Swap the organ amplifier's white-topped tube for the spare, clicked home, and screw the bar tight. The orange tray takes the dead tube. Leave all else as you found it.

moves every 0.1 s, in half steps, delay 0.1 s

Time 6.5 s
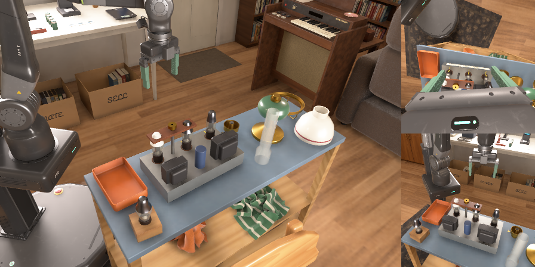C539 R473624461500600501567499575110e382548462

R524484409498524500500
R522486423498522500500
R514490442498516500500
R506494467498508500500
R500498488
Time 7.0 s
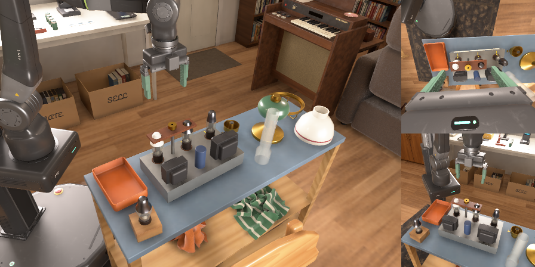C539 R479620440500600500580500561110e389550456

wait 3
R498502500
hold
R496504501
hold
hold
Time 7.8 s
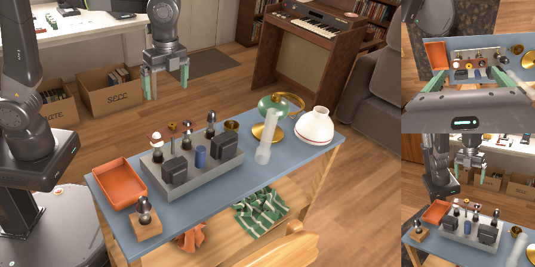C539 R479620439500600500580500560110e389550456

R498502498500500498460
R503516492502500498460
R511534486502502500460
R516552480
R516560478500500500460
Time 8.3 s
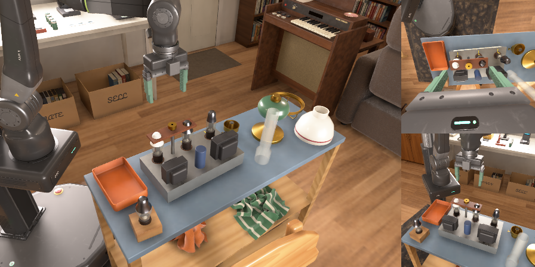C539 R480624438500600501580500560089e391550456

R511556484
R508546491
R503540494498500498500
R501534496
R498520500
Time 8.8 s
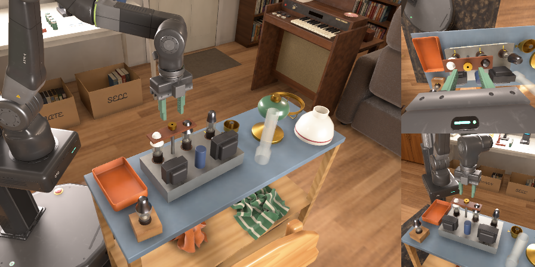C539 R484638434500600500580500560049e397553454

hold
hold
hold
hold
R498520500500500500491
R498536500
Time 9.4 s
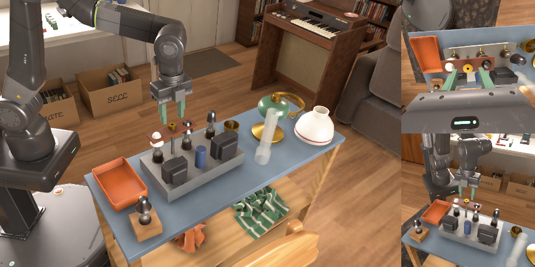C539 R484640434500600500580499560049e398553454

R498540498
R498534500500500500500
R498520500
hold
hold
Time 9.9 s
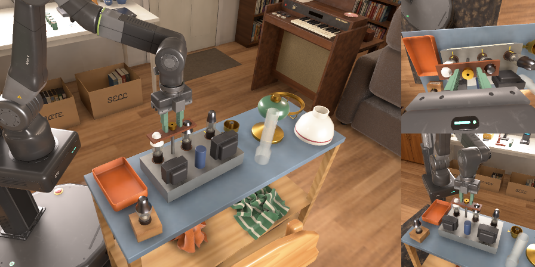C539 R484649434500600500580500560040e401554454

R498500502500500500460
hold
hold
hold
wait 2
R498502500500458500500
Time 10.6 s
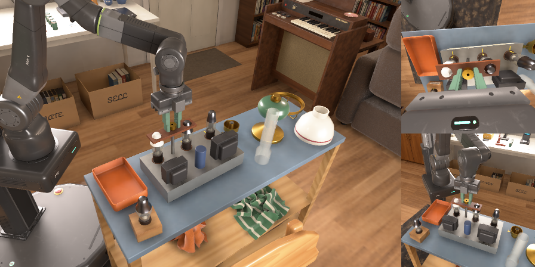C539 R484649434500600500580500560026e401554454

R498500500500416500500
R498500500500402500500
R498500500500400500500
R498500500500400500500
R498500500500402500500
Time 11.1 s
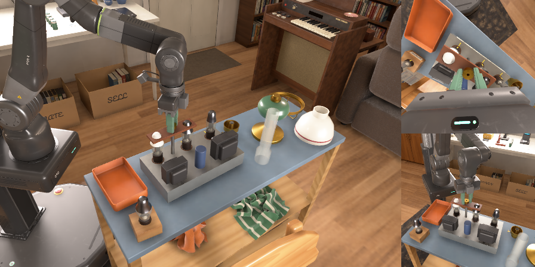C539 R484649434500600500513500599026e401554454

R498500500500402500500
R498500500500400500500
R498500500500400500500
R498498500500400500500
R498498500500400500500
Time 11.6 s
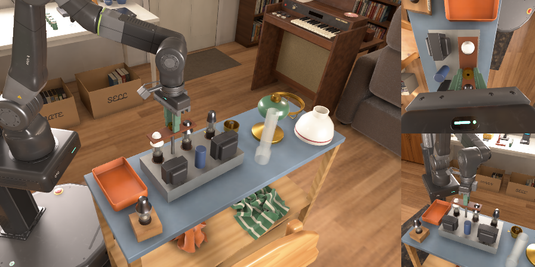C539 R484649434500600500427500568026e401555454

R498498500500402500500
R500498500500402500500
R500498500500400500500
R500498500502400500500
R500498500502402500500
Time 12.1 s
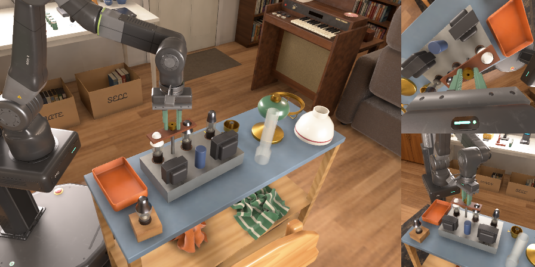C539 R484649434500600500402500479026e401555454

R500498500500402498500
R500496500500400498500
R500496500500400498500
R500496500500408498500
R500496500500444498500
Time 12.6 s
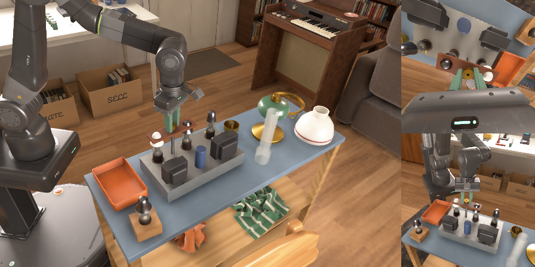C539 R483649434499600500460500409026e401555454

R500496500500480498500
hold
hold
R498500500500500500500
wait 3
R498498500500502498510
R500498500500504498500
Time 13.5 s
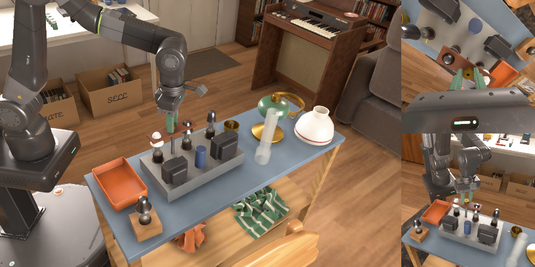C539 R483649434499600500476500403026e401555454

R500496500500508500500
R500496500500516500500
R500496500500550498500
R498502500500588500500
R498504500500606500500
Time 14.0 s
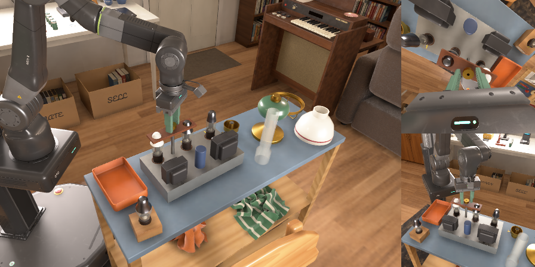C539 R484648434500600500457500410036e401554454

R498502500500608500500
R496500501500608500500
R498502502500608500500
R498502500500608500500
R498502500500608500500
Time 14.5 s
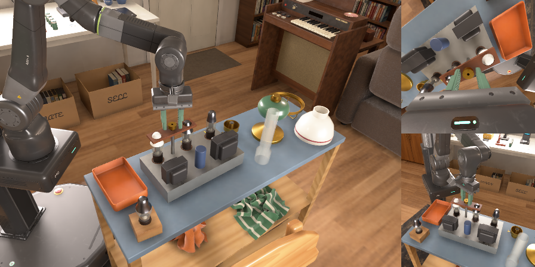C539 R484648434500600500400500490036e401554454

R498502500500608500500
R498502500500608500500
R498502500500610500500
R498502500500610500500
R498500502502608500500
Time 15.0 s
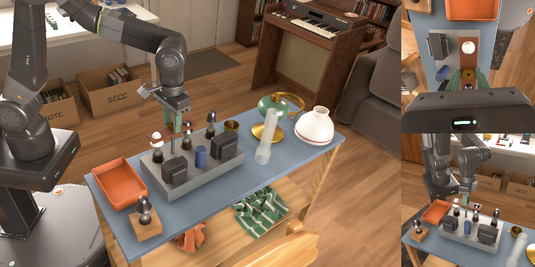C539 R484648434500600500442500581036e401554454

R498500502502608500500
R498502500500608500500
R498502500500608500500
R498502500500608500500
R498502500500608500500
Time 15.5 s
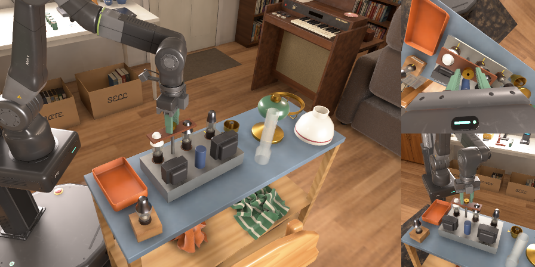C539 R484648434500600500541500591036e401554454

R498502500500608500500
R498500502500608500500
R498500502500608500500
R498502500500608500500
R498502500500608500500
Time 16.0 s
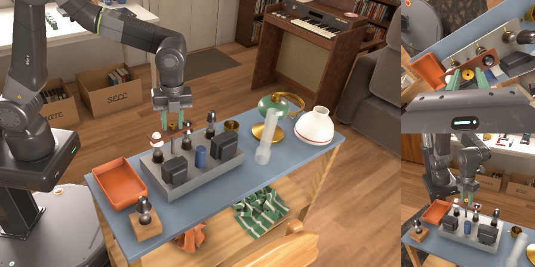C539 R484648434500600500599500511036e401554454

R498502500500608500500
R498502500500608500500
R498502500500608500500
R500500500500608500500
R498500500500600500464
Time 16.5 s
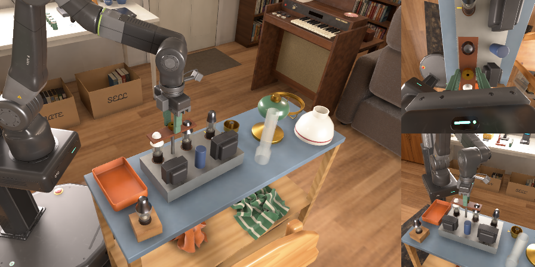C539 R484649434500600500560500420036e401555454

R498502502500562500500
hold
R498502500500498498500
R498502500500484498500
R498500500500448500500
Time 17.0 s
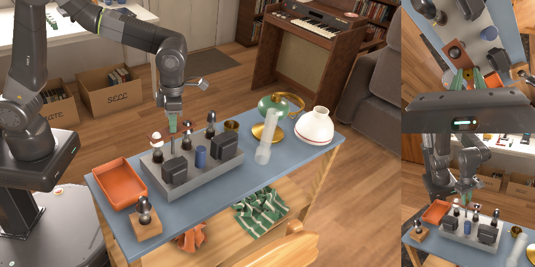C539 R484649434500600501517501401024e401555454

R498500500500410500500
R498500500500394500500
R498500500500392498500
R498500500500392498500
R498500500500392498500
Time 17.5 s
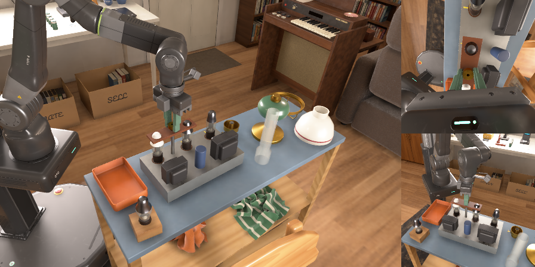C539 R484649434500600500582501443024e401555454

R498500498500392498500
R500500498500392498500
R500500498500392498500
R500500498500390498500
R500498498500390498500
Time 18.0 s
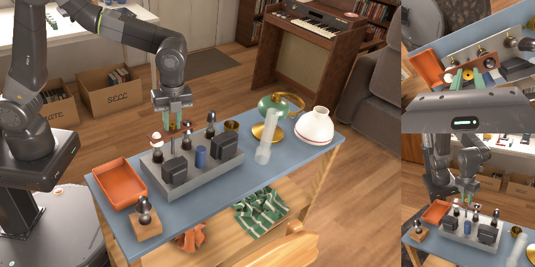C539 R483649434499600500591500542024e401555454

R500498500500392498500
R500498500500392498500
R500498500500392498500
R500498500502392498500
R500498500502392498500
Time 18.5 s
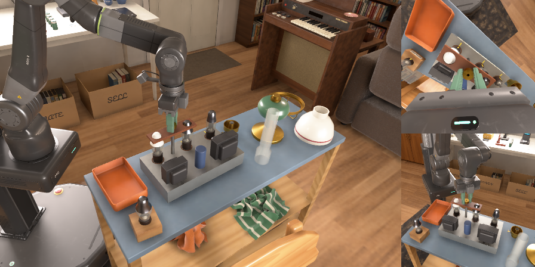C539 R483649434500600500510500600024e401554454

R500498500500392498500
R500498500500392498500
R500498500500392498500
R500498500500392500500
R500498500500390500500
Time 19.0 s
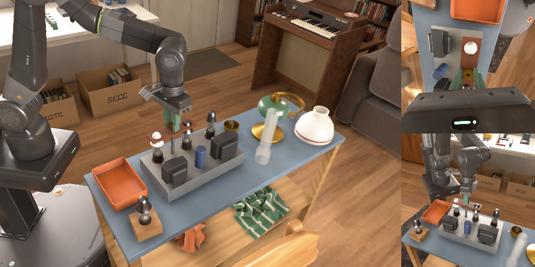C539 R483648434500600500419500559024e401554454

R500496500502390498500
R500496500502392500500
R500496500500392500500
R500496500500392498500
R500496500500392498500
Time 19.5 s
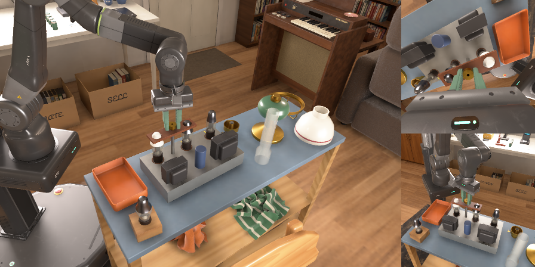C539 R484648434499600500409500459024e401555454

R498496500500392498500
R498496500500398498500
R498496500500438498500
R498496500500480498500
hold
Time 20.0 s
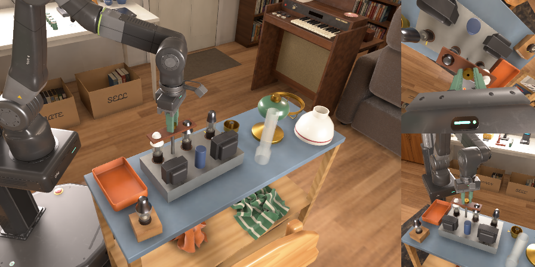C539 R484648434500600500474500403024e401554454

hold
R498500500500500500500
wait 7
R498498500500502500512
R498496500
R498496500500504500500
R498496500500514500500
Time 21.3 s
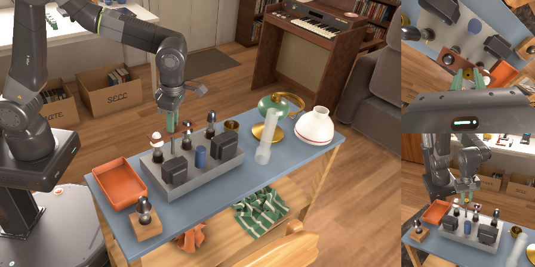C539 R484648434500600500475500403024e401554454

R498496500500552500500
R498502500502590500500
R498504500500604500500
R498502500500608500500
R498500502500608500500
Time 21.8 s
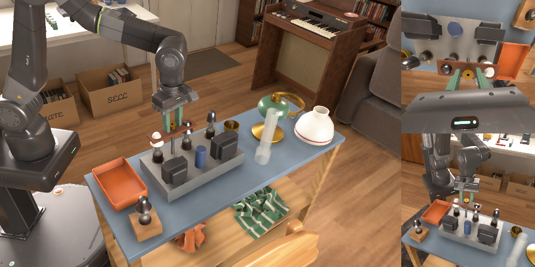C539 R484648434500600500425500434036e401554454

R498502502500608500500
R498502502500608500500
R498502500500608500500
R498502500500608500500
R498502500500610500500
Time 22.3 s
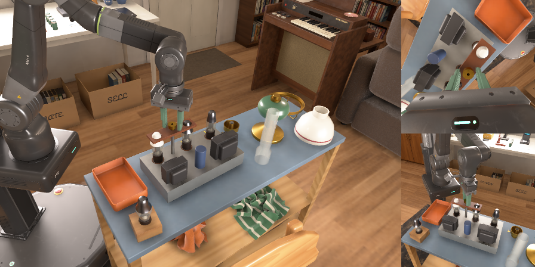C539 R484648434500600500405500531036e401554454

R498500500500610500500
R498500500500608500500
R498502500502608500500
R498502502502608500500
R498502500500608502500
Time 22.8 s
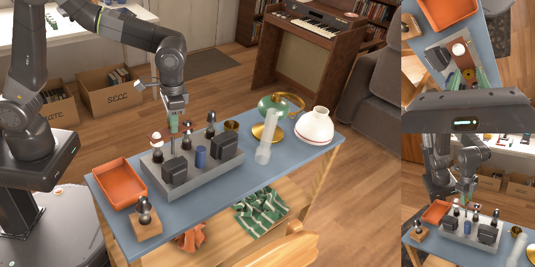C539 R484648434500600500480500598036e401554454

R498502500500608502500
R498502500500608500500
R498500502500608500500
R498500502500608500500
R498502500500608500500
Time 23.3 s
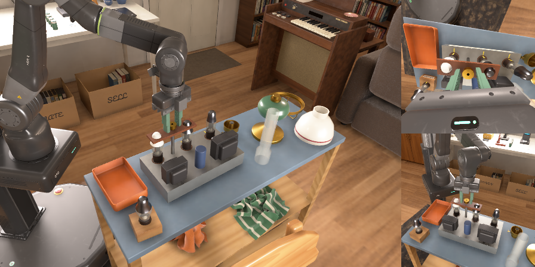C539 R484648434500600500574500567036e401554454

R498502500500608500500
R498502500500608500500
R498502500500608500500
R498502500500608500500
R498502500500608500500
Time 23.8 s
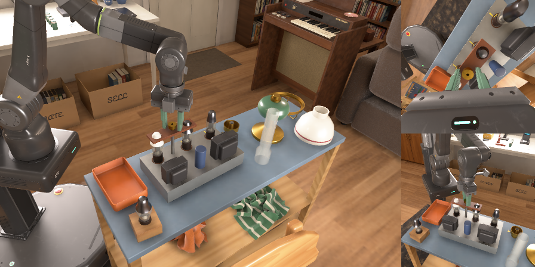C539 R484648434500600501595500470036e401555454

R498502500500608500500
R498502502500610500500
R498500502500602500464
R498500500498560500500
hold
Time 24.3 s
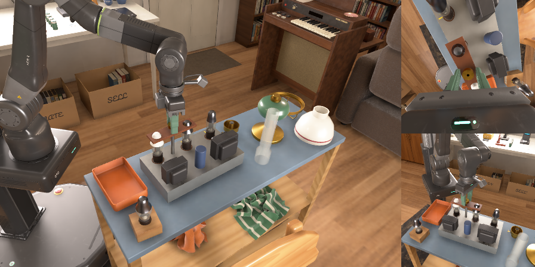C539 R484648434500600501524501403036e401554454

R498502500500498500500
R498502500500486500500
R498500500500448500500
R498500500500410500500
R498500500500394500500
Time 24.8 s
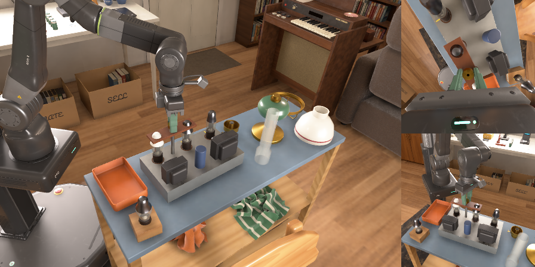C539 R484648434500600500534500406026e401554454

R498500500500392500500
R498500500500392500500
R498500500500392500500
R498500500500392500500
R500500500500392500500
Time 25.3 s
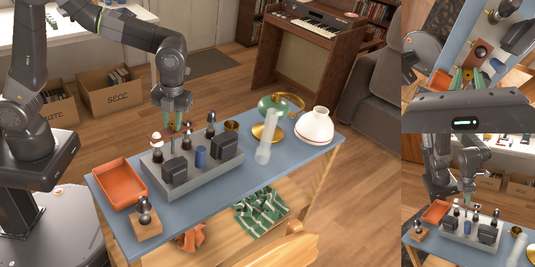C539 R484648434500600500598500481026e401554454

R500500500500392500500
R500500500500390500500
R500498500502390500500
R500498500502392500500
R500498500500392498500
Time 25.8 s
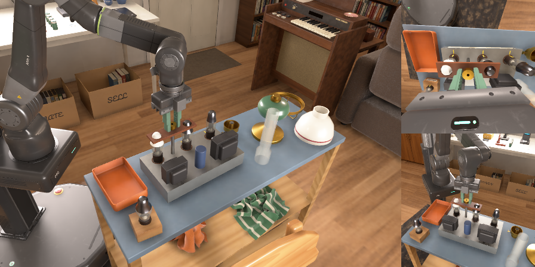C539 R483648434499600500566500575026e401555454

R500498500500392498500
R500498500500392498500
R500498500500392498500
R500498500500392498500
R500498500500392498500
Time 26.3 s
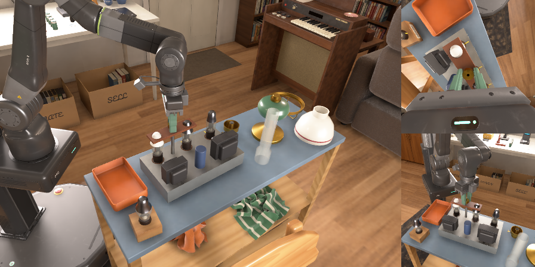C539 R483648434500600500469500595026e401554454

R500498500502392498500
R500496500502390500500
R500496500500390500500
R500496500500392498500
R500496500500392498500
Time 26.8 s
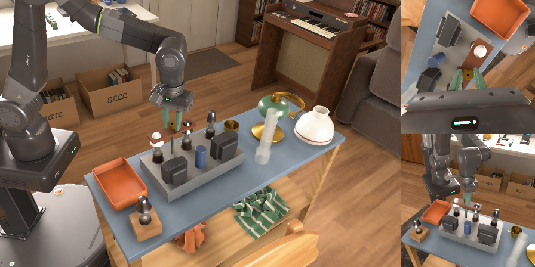C539 R484648434499600500402499520026e401555454

R500496500500392498500
R500496500500392498500
R500496500500392498500
R500496500500392498500
R498496500500398498500
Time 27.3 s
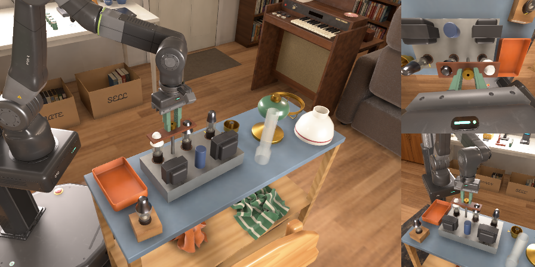C539 R484648434499600500433500426026e401554454

R498496500500438498500
R498496500502480500500
hold
R498496500500500498500
hold
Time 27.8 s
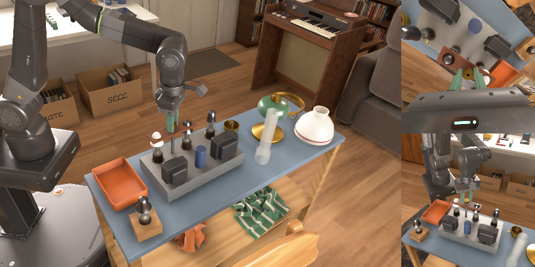C539 R484648434499600500475500403026e401554454

hold
R498500500500500500500
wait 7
R498500500500500500510
R498498500500502500500
R498496500
R498496500500504500500
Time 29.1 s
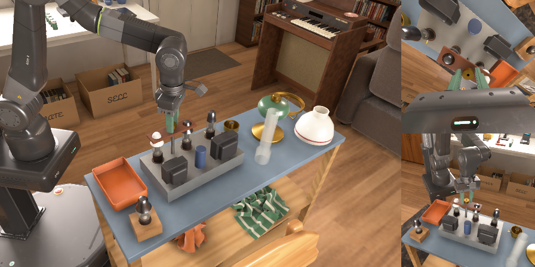C539 R484648434500600500474500403036e401554454

R498500500500514500500
R498502500500552500500
R498502502500590500500
R498502502500604500500
R498502500500608500500
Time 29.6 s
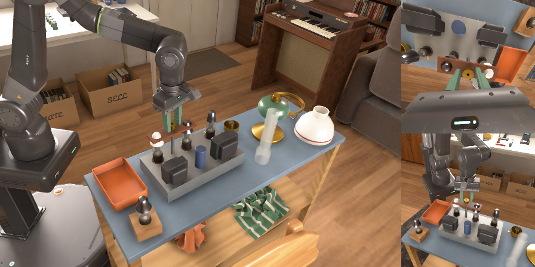C539 R484648434500600500432500427036e401554454

R498502500500608500500
R498502500500608500500
R498502500500608500500
R498502500500608500500
R498500502500608500500
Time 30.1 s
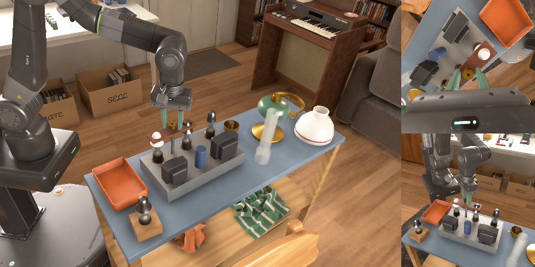C539 R484648434500600500402500521036e401554454

R498500502500610500500
R498502500500610500500
R498502500500608500500
R498502500500608500500
R498502500500608500500
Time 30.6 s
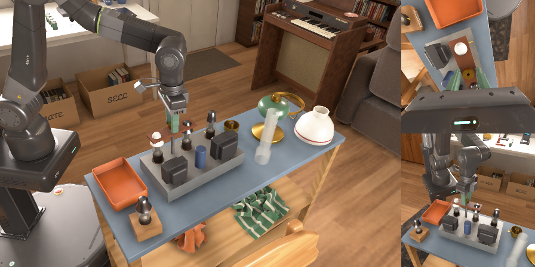C539 R484648434500600500470500595036e401554454

R498502500502608500500
R498502502502608500500
R498500500500608500500
R498500500500608500500
R498502500500608500500
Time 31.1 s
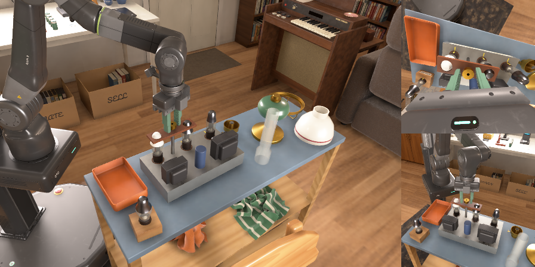C539 R484648434500600500567500574036e401554454

R498502500500608500500
R498502502500608500500
R498502502500608500500
R498502500500608500500
R500500500500608500500
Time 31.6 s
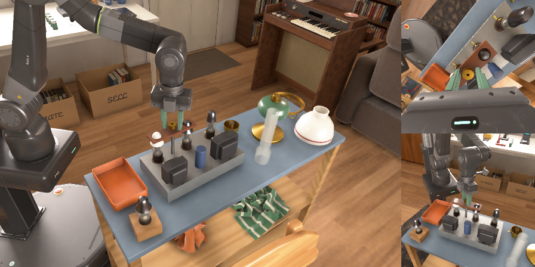C539 R484648434500600500598500480036e401554454

R498500500500608500500
R498502500500608500500
R498502500500610500500
R498502502500602500464
R498502502500560500500
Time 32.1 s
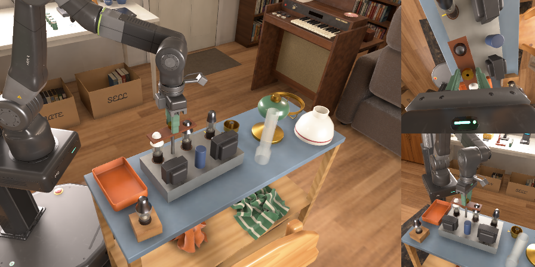C539 R484648434500600500532500405036e401555454

hold
R498500500500498500500
R498500500500486500500
R498500500500448498500
R498500500500410498500
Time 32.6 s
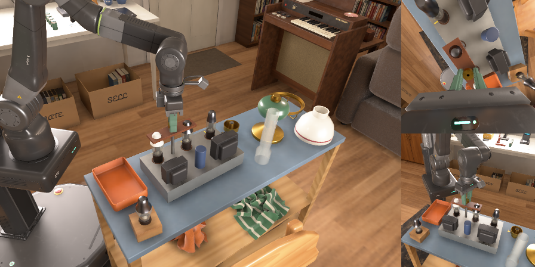C539 R484648434500600500526500403024e401555454

R498500500500394500500
R498500500500392500500
R498500500500392500500
R498500500500392500500
R498498498500392498500
